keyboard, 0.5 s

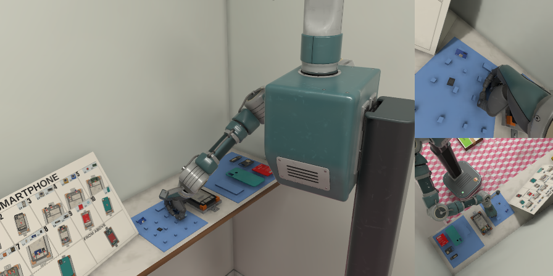R -147 779 1069, 0 100 0, -64 0 77, 3, tips 18 33 106, 19 59 108, 6 43 68, -10 40 60, -21 40 55. Base. Camera 1630, -2 41 91, 100 5 0

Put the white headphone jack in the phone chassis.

> d32 r35 w16 q2 x3 middle 0 1 -2 ring 0 1 0 little -1 1 -3
